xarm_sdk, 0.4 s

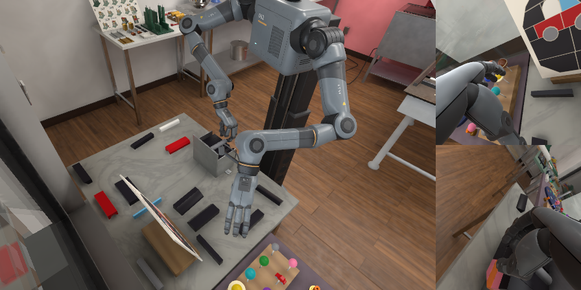R 339 81 91, 21 6 -98, -28 96 -1, 28, tips 17 25 123, 26 69 125, 6 69 125, -13 40 67. L 537 481 176, 0 5 -100, -64 -77 -4, 96, tips 17 29 114, 31 -121 114, 6 -123 115, -20 -122 111. Base. Camera 814 800 854, -38 -62 -69, -88 47 6
right.set_servo_cartesian([338.8, 80.9, 90.8, -179.7, 12.6, -163.8])
right.set_gripper_position(244)
right.move_thumb(16.7, 24.8, 123.4)
right.move_index(25.5, 68.9, 124.9)
right.move_middle(5.6, 68.6, 124.6)
right.move_ring(-13.1, 40.4, 66.7)
left.set_servo_cartesian([536.6, 480.6, 176.0, -177.9, 1.8, -39.8])
left.set_gripper_position(850)
left.move_thumb(17.0, 29.4, 113.7)
left.move_index(30.8, -121.1, 113.7)
left.move_middle(5.6, -123.1, 115.0)
left.move_ring(-19.6, -122.3, 110.9)
base.move(0.0, 0.0, 0.0)

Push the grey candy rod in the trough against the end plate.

right.set_servo_cartesian([339.0, 81.0, 94.4, -179.7, 12.8, -163.8])
right.set_gripper_position(248)
right.move_thumb(16.8, 24.5, 123.5)
right.move_index(25.0, 69.1, 124.9)
right.move_middle(5.6, 68.9, 124.6)
left.set_servo_cartesian([536.0, 480.1, 176.3, -177.9, 1.8, -39.8])
left.move_thumb(17.1, 29.0, 114.6)
left.move_index(30.6, -121.1, 113.8)
left.move_middle(5.6, -123.2, 115.0)
left.move_ring(-19.2, -122.7, 111.3)
